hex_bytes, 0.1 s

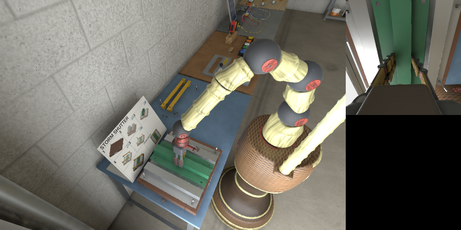R 25 929 494, 1 100 0, 49 0 87, 48. Base. Camera 1834, -2 75 66, 100 3 0

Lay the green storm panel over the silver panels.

80080084C800800800B47800800800
